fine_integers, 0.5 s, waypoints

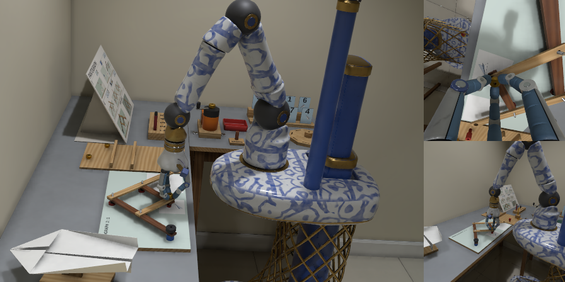R 357 126 57, 1 0 -100, 98 -17 1, 13, tips 0 -15 146, 14 8 147, -11 7 146. Base. Camera 420 1538 862, -11 -91 -40, -99 7 10
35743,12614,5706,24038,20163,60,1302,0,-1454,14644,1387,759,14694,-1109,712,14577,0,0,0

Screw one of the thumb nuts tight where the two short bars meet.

35695,12634,5683,31070,4456,15,30,0,-317,14121,-187,-101,13828,0,-129,13883,15,-8,2
